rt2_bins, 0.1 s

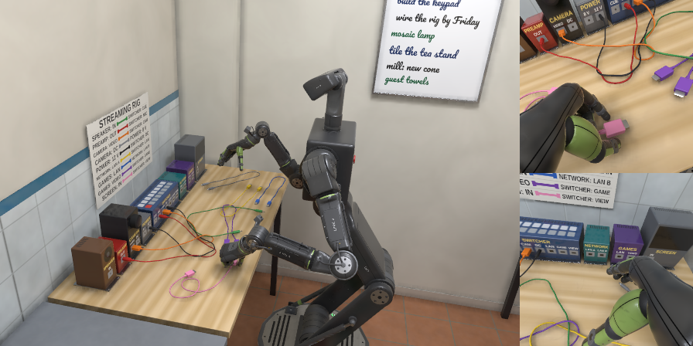R 468 -214 981, 13 46 -88, 95 -30 -2, 96, tips 15 -12 123, 21 106 124, 4 106 125, -13 107 122, -28 104 102. L 319 277 816, 0 -35 -94, -100 -1 0, 17, tips 15 -24 125, 15 -69 125, 7 -43 68, -10 -41 60, -22 -40 54. Base. Camera -37 1628 1826, 18 -89 -42, -98 -21 4

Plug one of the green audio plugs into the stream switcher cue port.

0 128 128 128 128 128 128 0 128 128 128 128 128 128 128 128 128 128 128 128 128 128 128 128 128 134 128 128 128 213 128 128 128 128 128 128 128 128 127 128 128 128 128 128 129 128 128 128
